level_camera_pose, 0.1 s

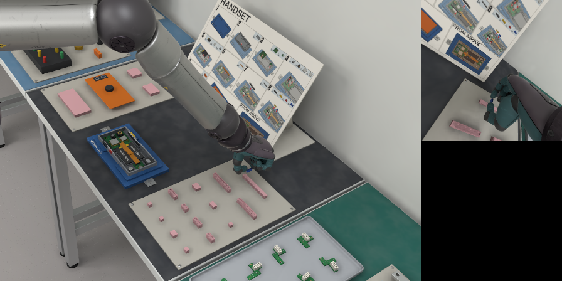R 164 940 1008, 0 100 0, 85 0 52, 4, tips 18 31 107, 18 58 108, 7 43 72, -10 40 64, -21 39 58. Base. Camera 979, 5 64 76, 100 -7 0
R541735502500600500585500552004t500500500i500500500m500500500r500500500l500500500 B500500500

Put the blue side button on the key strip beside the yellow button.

R534734505502600501592498538002t500501498i500497499
